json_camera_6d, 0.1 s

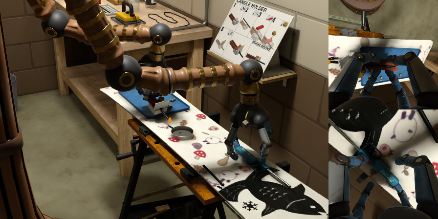R 292 143 1594, 5 94 34, -49 -28 83, 116, tips 0 -69 179, 58 0 178, 0 67 179, -58 0 178. L -65 -68 1886, -18 74 65, -97 -24 0, 34, tips 0 28 177, 27 3 177, -3 -26 177, -26 -4 177. Base. Camera 1654, 0 -90 -44
{"right": {"position": [0.292, 0.143, 1.594], "rotation": [-0.872, 0.212, -0.440, -0.486, -0.276, 0.830], "gripper": 0.116, "thumb": [0.000, -0.069, 0.179], "index": [0.058, 0.000, 0.178], "middle": [0.000, 0.067, 0.179], "ring": [-0.058, 0.000, 0.178]}, "left": {"position": [-0.065, -0.068, 1.886], "rotation": [-0.156, 0.632, -0.759, -0.971, -0.241, 0.000], "gripper": 0.034, "thumb": [0.000, 0.028, 0.177], "index": [0.027, 0.003, 0.177], "middle": [-0.003, -0.026, 0.177], "ring": [-0.026, -0.004, 0.177]}, "base": [0.000, 0.000, 0.000]}

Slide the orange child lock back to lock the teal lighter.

{"right": {"position": [0.292, 0.144, 1.594], "rotation": [-0.872, 0.212, -0.440, -0.486, -0.279, 0.828], "gripper": 0.100, "thumb": [0.000, -0.060, 0.178], "index": [0.055, 0.000, 0.178], "middle": [0.000, 0.056, 0.178], "ring": [-0.055, 0.000, 0.178]}, "left": {"position": [-0.066, -0.069, 1.886], "rotation": [-0.156, 0.630, -0.761, -0.971, -0.239, 0.001], "gripper": 0.018, "thumb": [-0.002, 0.015, 0.170], "index": [0.012, -0.011, 0.169], "middle": [0.011, -0.009, 0.167], "ring": [-0.010, 0.012, 0.169]}, "base": [0.000, 0.000, 0.000]}
